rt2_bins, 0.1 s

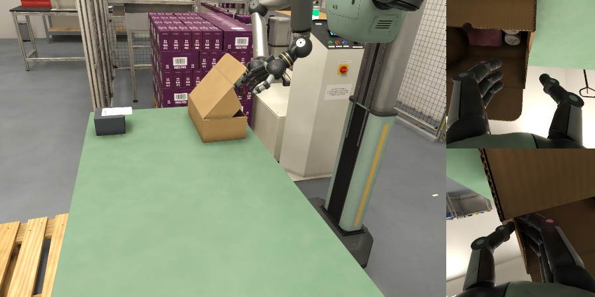R 582 -192 123, 91 28 -30, -24 96 16, 0, tips 0 -18 144, 23 -1 145, 0 -1 146, -23 0 147. L 497 59 203, 76 -2 -64, 2 100 -1, 65, tips 0 43 145, 23 -40 147, 0 -40 147, -23 -40 147. Base. Camera 906 1181 587, -23 -85 -48, -97 24 4

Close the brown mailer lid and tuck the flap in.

0 128 128 128 130 127 138 255 128 128 128 128 128 128 128 128 128 128 128 128 125 129 134 133 135 116 124 128 128 128 128 128 128 128 128 128 128 128 128 128 128 128
